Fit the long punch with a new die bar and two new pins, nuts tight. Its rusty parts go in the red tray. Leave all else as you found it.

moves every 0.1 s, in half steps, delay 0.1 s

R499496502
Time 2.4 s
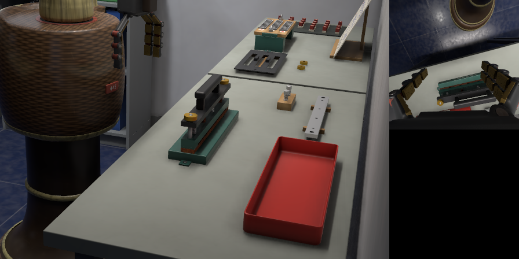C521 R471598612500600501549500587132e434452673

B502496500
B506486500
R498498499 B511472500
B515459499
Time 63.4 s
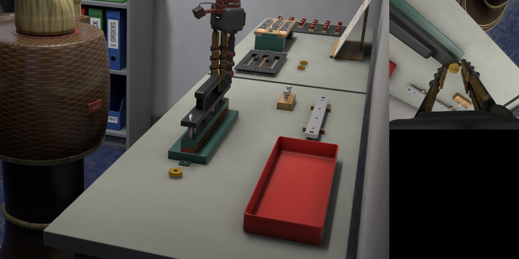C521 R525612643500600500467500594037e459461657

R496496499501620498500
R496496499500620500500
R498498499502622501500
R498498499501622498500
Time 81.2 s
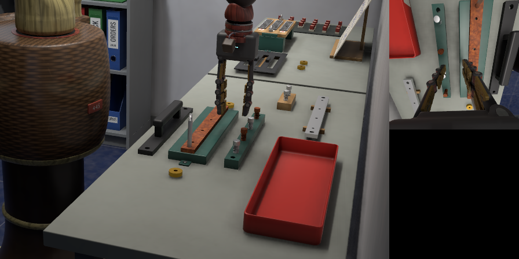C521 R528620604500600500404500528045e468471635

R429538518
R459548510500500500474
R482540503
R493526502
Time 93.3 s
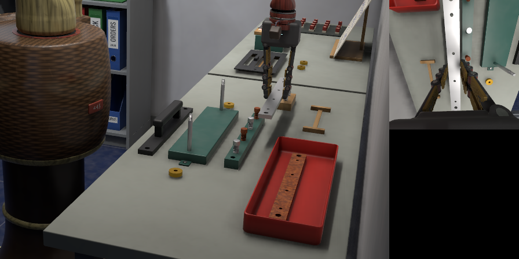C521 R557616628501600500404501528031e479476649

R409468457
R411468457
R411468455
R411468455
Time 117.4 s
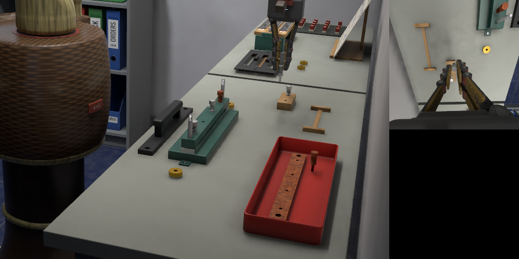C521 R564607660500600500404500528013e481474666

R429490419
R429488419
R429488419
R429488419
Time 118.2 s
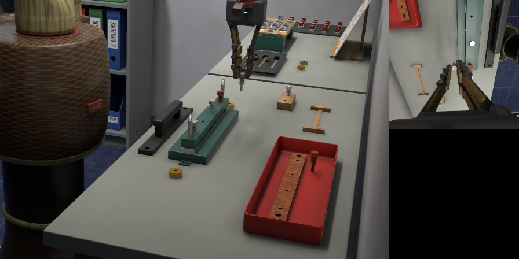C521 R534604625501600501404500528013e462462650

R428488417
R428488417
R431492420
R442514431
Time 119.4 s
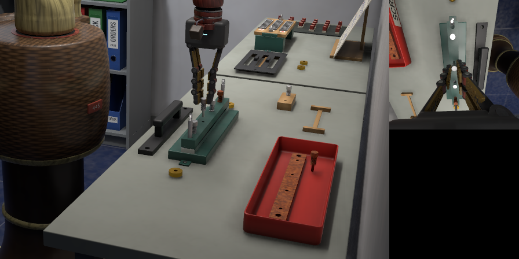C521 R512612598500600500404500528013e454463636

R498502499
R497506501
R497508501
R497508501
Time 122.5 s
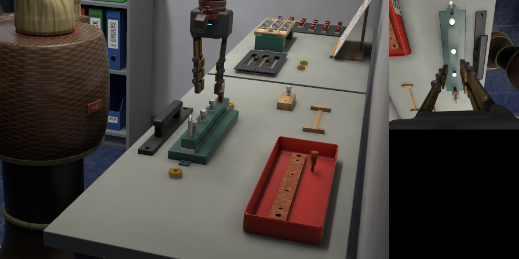C521 R515608610500600500404500528031e453460641

R531484602
R526496596
R522518584
R515542559
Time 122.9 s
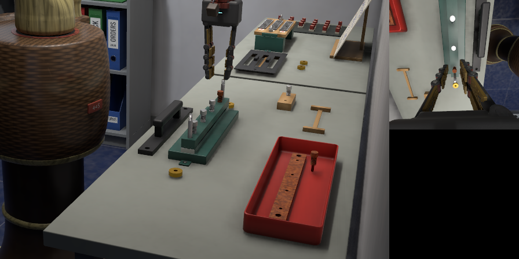C521 R522606631500600499404500528031e454458652

R508560528
R501558504503500499476
R497540497
R494518498
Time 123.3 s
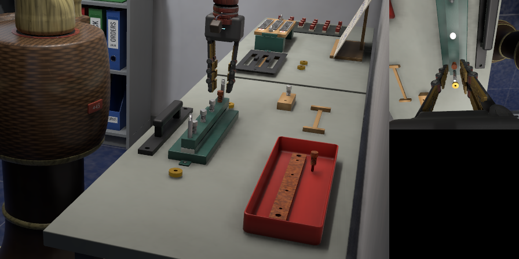C521 R523618637499600500404499528031e462464653

R496504501
hold
hold
hold
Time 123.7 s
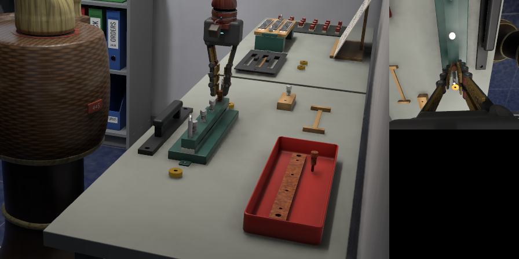C521 R523619637500600500404500528014e463465653

hold
hold
R498482499
R498462499
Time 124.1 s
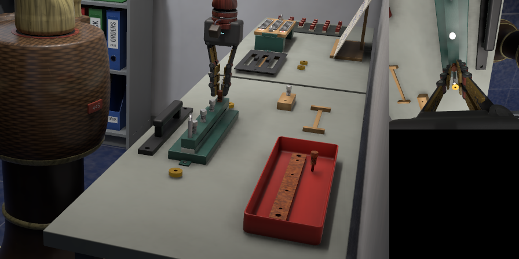C521 R523619637500600500404500528013e463465653

R496440499
R499428496
R513430479
R532444458
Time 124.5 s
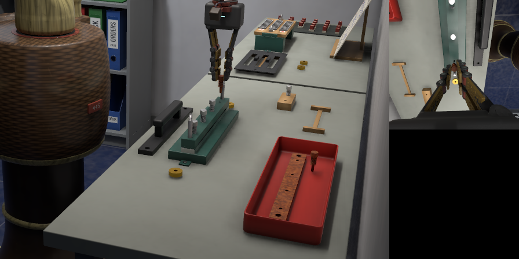C521 R524607636501600500404501528013e457459654

R549474438
R559500426
R560512422
R558510422
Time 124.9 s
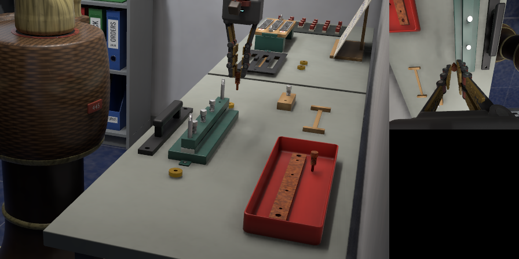C521 R535603623499600501404499528013e461461649

R556508421
R558508422
R559510424
R560512422
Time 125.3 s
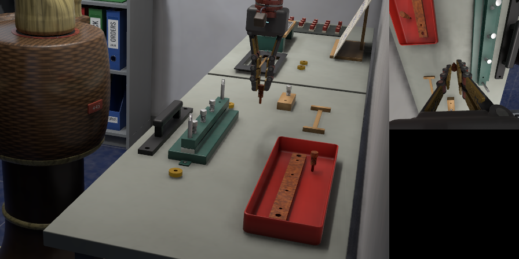C521 R548606606499600501404499528013e471470640

R560512422
R560510422
R559510424
R557510424
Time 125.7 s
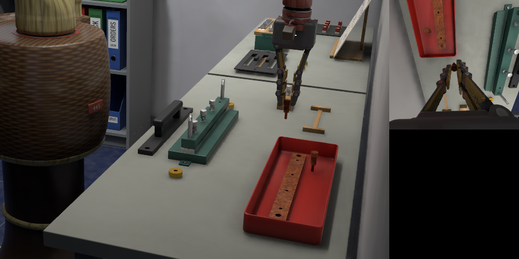C521 R562609590499600501404499528013e480483631

R554510427
R551510432
R536516451
R522518471
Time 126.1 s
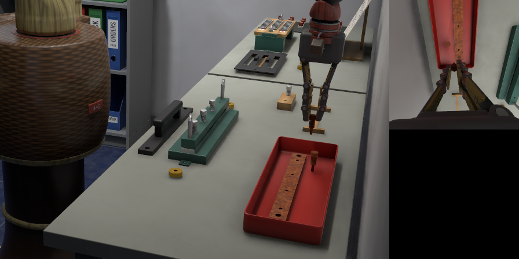C521 R574613574499600501404499528013e488498622

R507510490
hold
hold
hold
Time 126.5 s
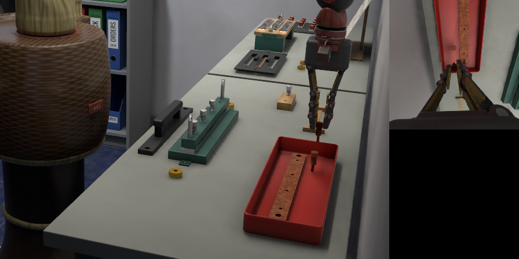C521 R576615572500600500404500528013e490503620

R498498499
hold
hold
R496498499
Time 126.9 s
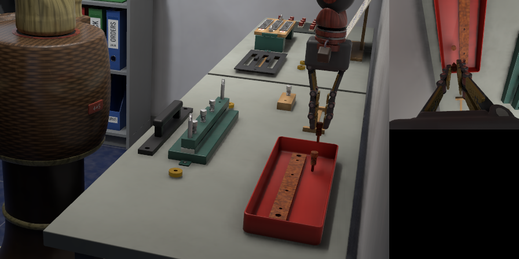C521 R576615572500600500404500528013e490504619

hold
hold
hold
R497514501
R497534501
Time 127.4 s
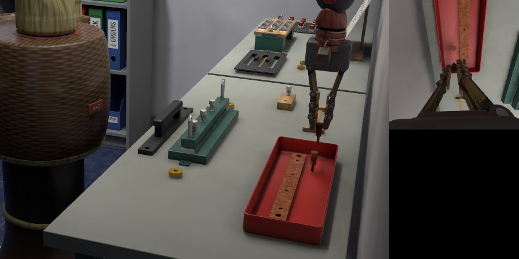C521 R576616572500600500404500528013e490504619

R496550501
R498546499
R497532501
R496518501498500499518
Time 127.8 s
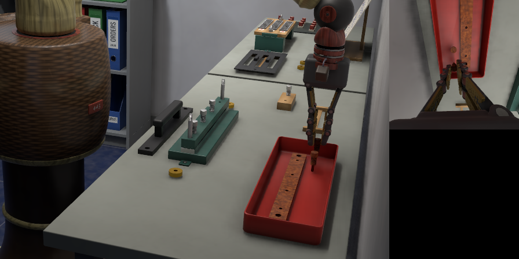C521 R576626572500600500404500528013e492509618

hold
R496498501
hold
hold
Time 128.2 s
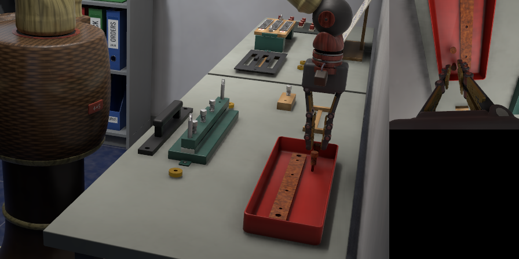C521 R576628572500600500404500528021e492511619

hold
R498496499
hold
hold
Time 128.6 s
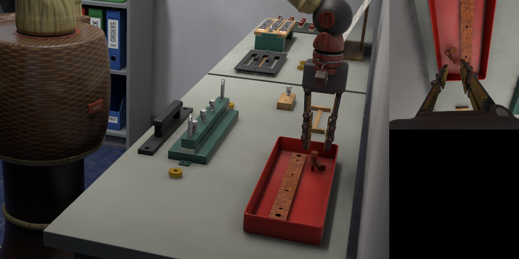C521 R576628572500600500404500528031e492511619

hold
hold
hold
R496494501
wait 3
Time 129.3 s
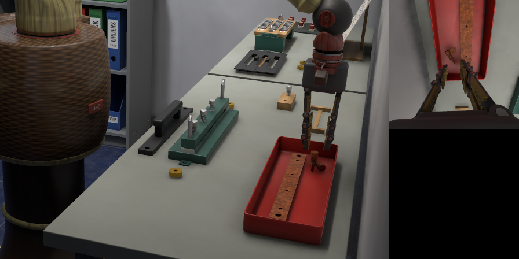C521 R576627572500600500404500528031e492510619

R496476501
R496456505
R496446532
R495456563
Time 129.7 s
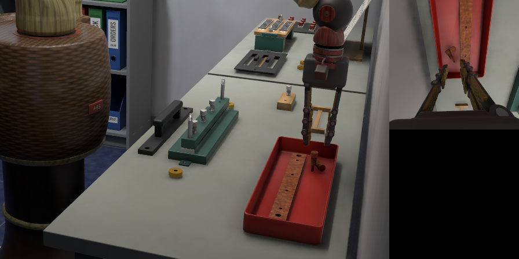C521 R576623573500600499404500528031e491507619

R498470587
R499484598
R499494602
R497494602
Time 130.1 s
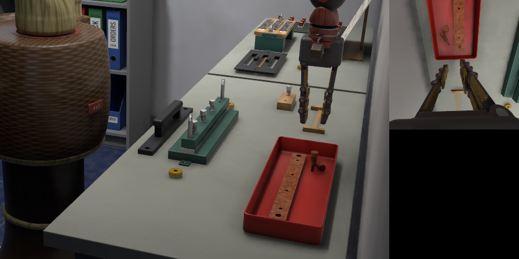C521 R575617589500600499404500528031e490497629

R497494602
R497494602
R497494602
R497494602
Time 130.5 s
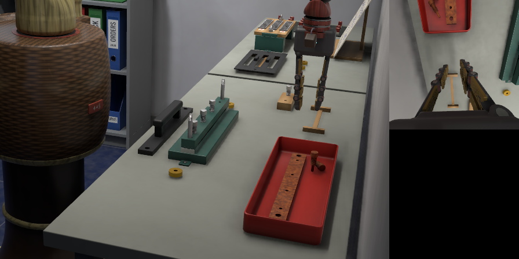C521 R576617611500600499404500528031e490491640

R497492602
R497492602
R497494602
R497494602503500499500
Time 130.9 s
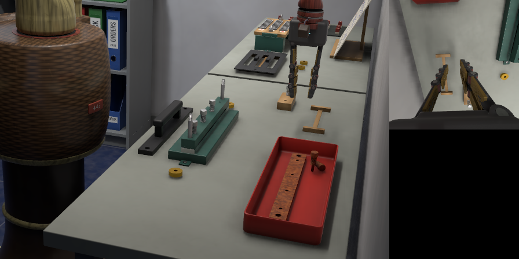C521 R576616633500600499404500528031e490486651

R497492602
R497492602
R495494601
R497494602502500501500
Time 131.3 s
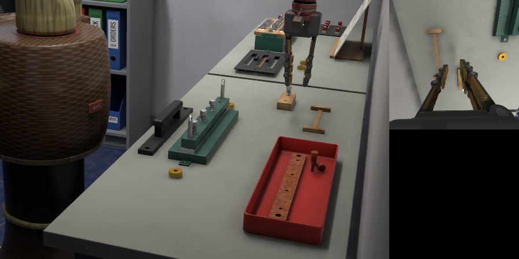C521 R576615655500600499404501528031e489484662

R499494598
R497496589
R496504566
R498510541
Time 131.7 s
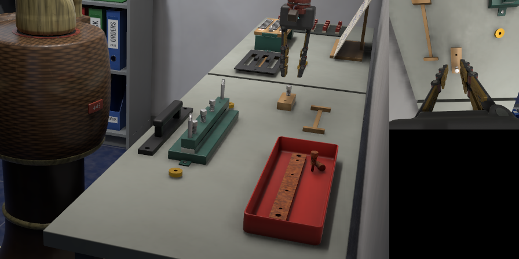C521 R576615676500600499404500528031e489484673

R497508518
hold
hold
hold
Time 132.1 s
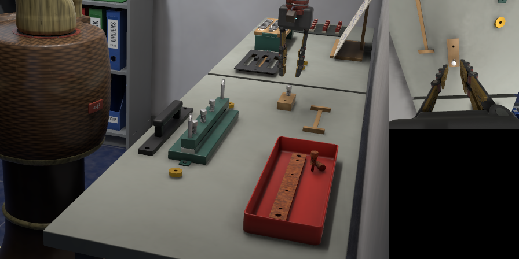C521 R576617682500600500404500528031e490485676

R498512499
R498528499
R498540499
R499538497500500500476
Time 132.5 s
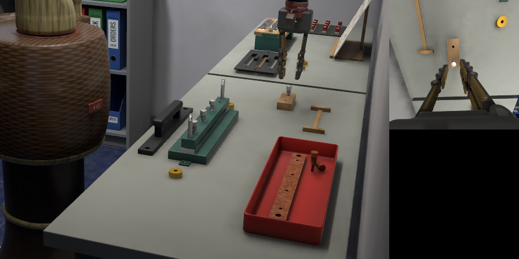C521 R576620682500600500404500528031e491487676

R496528499
R496516499
hold
hold
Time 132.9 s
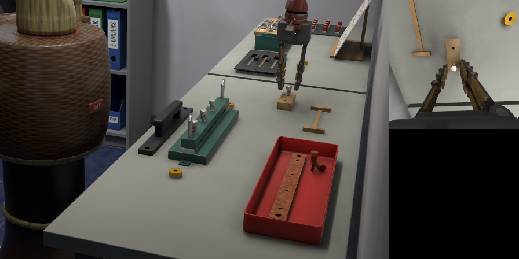C521 R576628682500600500404500528030e494491676

R498496499
hold
Re512502502
hold
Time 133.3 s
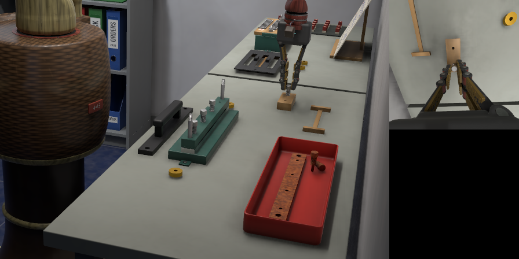C521 R576628682500600500404500528014e494491676

hold
R496480499
R496462499
R498440499
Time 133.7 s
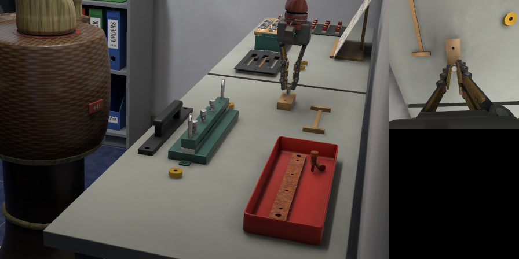C521 R576627682500600500404500528013e494490676

R492426498
R476420482
R453426462
R432446443
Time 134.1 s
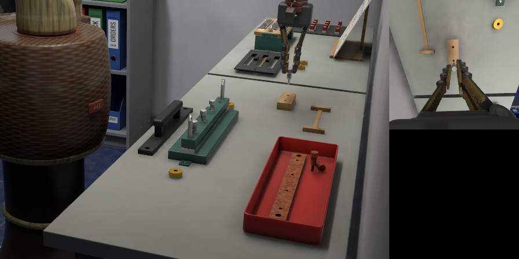C521 R574613681500600500404500528013e488481675

R419464431
R414476427
R414478427
R413478429
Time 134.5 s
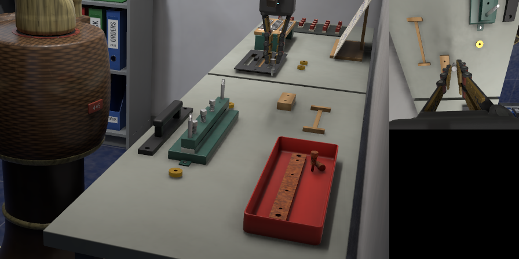C521 R558605667501600500404501528013e475468668

R413478429
R414476427
R414478427
R414480427
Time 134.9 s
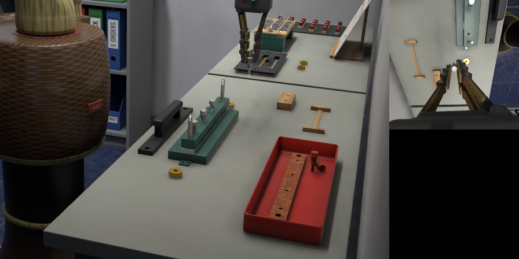C521 R541600652501600500404500528013e462460662

R419488431e462476473
R439526447
R465566470
R485576487
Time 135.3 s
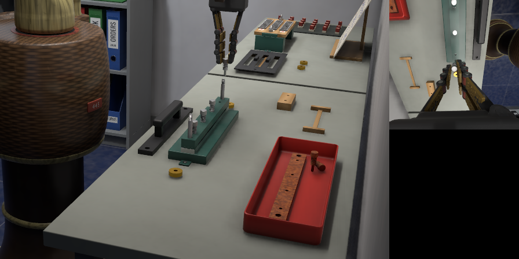C521 R525600638501600501404501528013e454455656

R497554497
R498524499
hold
hold
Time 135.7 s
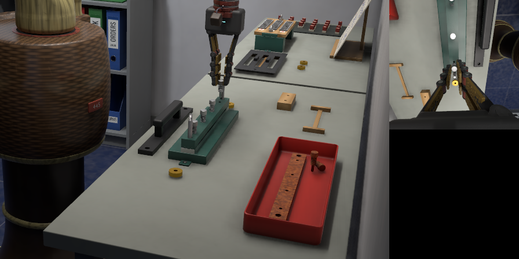C521 R523613637499600500404499528013e460460654

hold
hold
hold
R500498500
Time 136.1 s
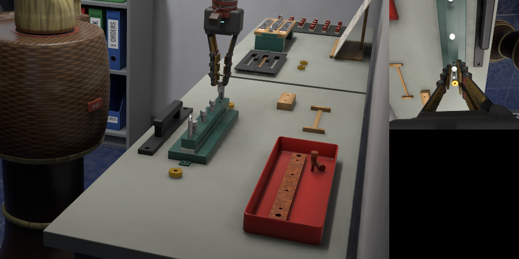C521 R523613637500600500404500528013e460460654

hold
hold
R498496499
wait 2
R498500499
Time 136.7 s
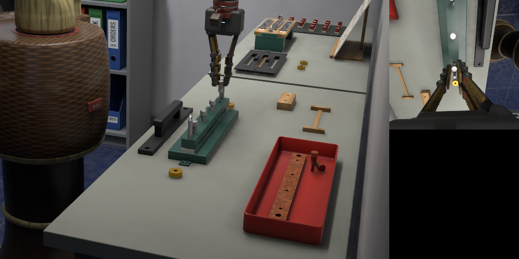C521 R523613637500600500404500528013e460461654

R497504497
R497506497
R498506499
R498508499
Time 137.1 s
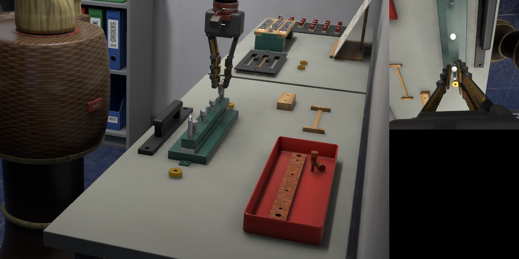C521 R523614636500600500404500528013e461461653

R498508499
R498508499
R498508499
R498508499
